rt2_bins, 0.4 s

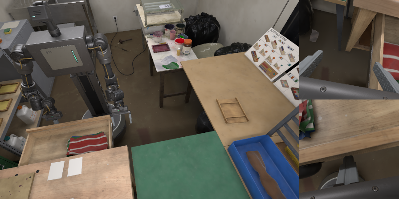R 359 -210 770, 48 -1 -88, -3 -100 0, 0. L 509 308 872, 57 -2 -82, -3 -100 0, 110. Base. Camera 1145 411 1864, -63 10 -77, 21 98 -4

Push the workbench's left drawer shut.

0 145 129 128 129 120 129 255 128 128 128 128 128 128 0 128 128 128
